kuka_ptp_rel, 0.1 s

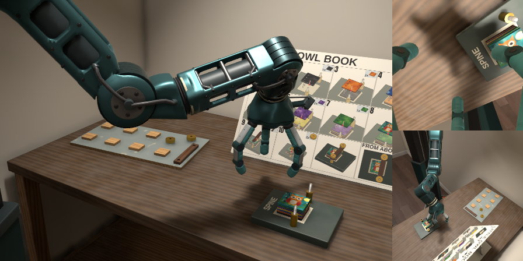R joints 70 31 77 37 -91 116, 313 -436 940, 0 0 -100, -100 -1 0, 102, tips 0 -64 153, 49 28 153, -49 28 153. Torso joints 767. Base. Camera -461 -374 1330, 92 10 -39, 12 -99 2

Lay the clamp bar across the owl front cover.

PTP_REL {A1 -1.59, A2 0.26, A3 -0.32, A4 0.29, A5 -1.69, A6 -1.66}
GRIP(82.7)
SET_thumb({thumb_x 0.0, thumb_y 2.1, thumb_z 0.0})
SET_index({index_x -3.0, index_y -1.7, index_z -0.1})
SET_middle({middle_x 2.9, middle_y -1.7, middle_z -0.1})
